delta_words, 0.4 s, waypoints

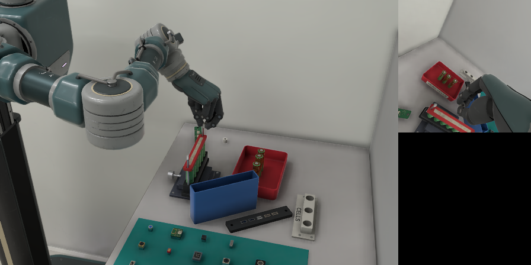R 15 589 975, 2 100 0, 97 -2 -25, 2, tips 15 38 125, 24 53 126, 6 57 125, -10 42 56, -22 42 51. Base. Camera 1568, 0 54 84, 100 0 0

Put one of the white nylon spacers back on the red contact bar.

R left 35 down 12 near 75 tipaway 0 close 2t501510497i499496498m500495498r500500500l500500500 B500500500
